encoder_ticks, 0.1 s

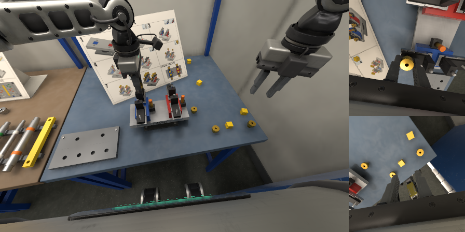R joints 94 72 -77 123 101 -103 -103, 345 -285 187, 0 1 -100, -41 -91 -1, 34. L joints 99 26 -97 91 -82 87 154, 467 87 134, 0 0 -100, -100 0 0, 26. Torso joints 380. Base. Head -6 54. Camera 112 -7 423, 58 -6 -81, -10 -100 0
3117,2863,1171,3451,3194,877,882,34,3177,2347,943,3083,1115,3039,3797,26,380,0,0,2048,1983,2667

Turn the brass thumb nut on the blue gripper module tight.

3117,2862,1171,3451,3194,877,881,34,3172,2347,950,3081,1110,3043,3659,0,380,0,0,2048,1983,2665
